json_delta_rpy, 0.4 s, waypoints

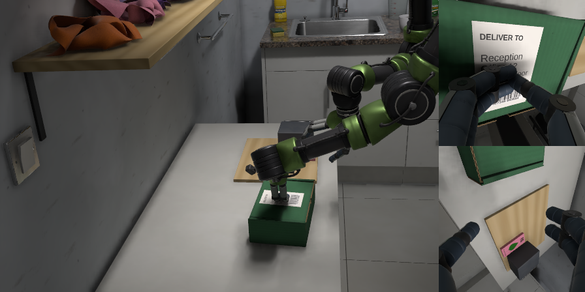R 366 -133 166, 48 -39 -79, 76 -27 59, 79, tips 0 -49 146, 12 48 147, -12 48 147. L 497 -26 89, -16 -39 -91, -30 -86 42, 0, tips 0 5 144, 12 -3 144, -12 -4 145. Base. Camera 727 1265 822, -5 -91 -40, -99 8 -8

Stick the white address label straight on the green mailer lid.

{"right": {"position": {"x": -9.6, "y": -18.0, "z": 7.9}, "rotation": {"roll": -1.0, "pitch": -2.4, "yaw": 0.0}, "thumb": {"thumb_x": 0.0, "thumb_y": -0.3, "thumb_z": 0.0}, "index": {"index_x": 0.0, "index_y": 0.4, "index_z": 0.0}, "middle": {"middle_x": 0.0, "middle_y": 0.4, "middle_z": 0.0}}, "left": {"position": {"x": -1.1, "y": 0.3, "z": 5.9}, "rotation": {"roll": 0.2, "pitch": 0.0, "yaw": 0.0}, "thumb": {"thumb_x": 0.0, "thumb_y": -0.2, "thumb_z": 0.1}, "index": {"index_x": 0.0, "index_y": -1.4, "index_z": 1.0}, "middle": {"middle_x": 0.0, "middle_y": -0.2, "middle_z": 0.2}}}
